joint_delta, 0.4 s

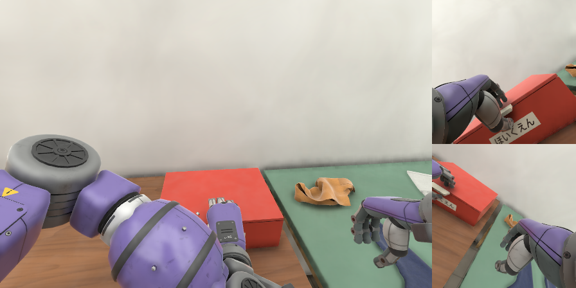R joints 138 71 -104 128 -115 63 -126, 491 -224 133, 0 0 -100, 98 17 0, 30, tips 15 24 124, 21 69 125, 4 69 125, -12 70 121. L joints 124 17 -120 122 10 -113 124, 540 43 97, 65 17 -75, -72 -18 -67, 35, tips 15 -21 124, 21 -73 125, 4 -67 124, -13 -74 121. Torso joints 330. Base. Head 9 26. Camera 204 14 462, 89 14 -44, 15 -99 0

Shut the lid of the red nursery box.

R500500500500500500500501t500500500i500501500m500500500r500500500 L503503517518521493496502t500500500i500500500m500495501r500500500 B500500500
